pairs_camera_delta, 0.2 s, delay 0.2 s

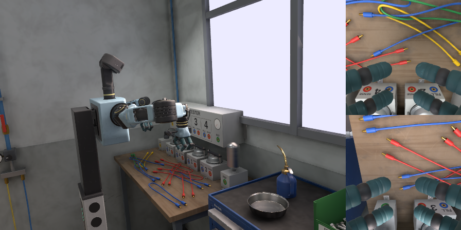R 56 192 1403, 6 98 17, -43 -13 89, 23, tips 19 -20 109, 19 20 109, -19 20 109, -19 -20 109. L -186 122 1904, 7 98 17, -43 -12 89, 23, tips 19 20 109, 19 -19 109, -19 -19 109, -19 19 109. Base. Camera 674, -7 -98 -17

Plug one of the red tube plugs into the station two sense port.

R: position x=-2 y=-1 z=-1 rotation rx=+0.1 ry=+0.0 rz=-0.1 grip=+1 thumb thumb_x=+0 thumb_y=+0 thumb_z=+0 index index_x=+0 index_y=+0 index_z=+0 middle middle_x=+0 middle_y=+0 middle_z=+0 ring ring_x=+0 ring_y=+0 ring_z=+0 | L: position x=-2 y=+0 z=-1 rotation rx=+0.1 ry=+0.0 rz=-0.1 grip=+1 thumb thumb_x=+0 thumb_y=+0 thumb_z=+0 index index_x=+0 index_y=-1 index_z=+0 middle middle_x=+0 middle_y=-1 middle_z=+0 ring ring_x=+0 ring_y=+1 ring_z=+0 | base forward=+18 left=+4 turn_left=+0.0
